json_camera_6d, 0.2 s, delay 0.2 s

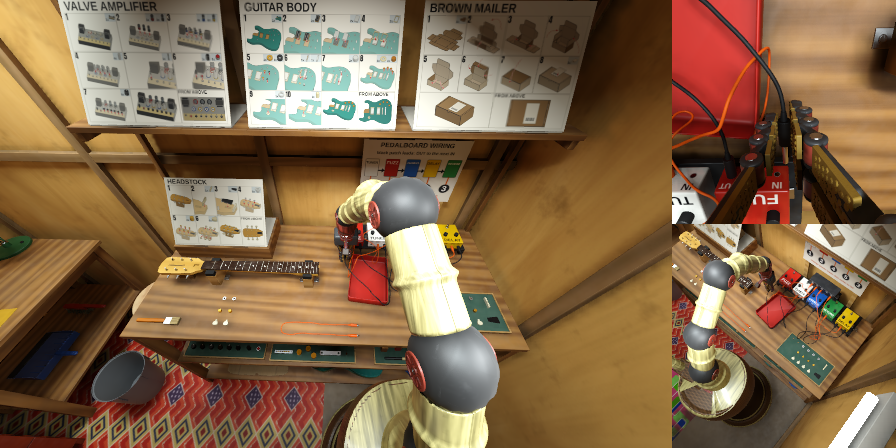R 39 140 1011, 0 61 79, -100 -1 0, 12. Base. Camera 900, 0 -70 -71
{"arm": {"position": [0.039, 0.140, 1.011], "rotation": [-0.006, 0.789, -0.615, -1.000, -0.005, 0.004], "gripper": 0.012}, "base": [0.000, 0.000, 0.000]}

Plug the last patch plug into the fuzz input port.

{"arm": {"position": [0.051, 0.134, 1.024], "rotation": [-0.026, 0.795, -0.606, -1.000, -0.018, 0.019], "gripper": 0.000}, "base": [0.000, 0.000, 0.000]}
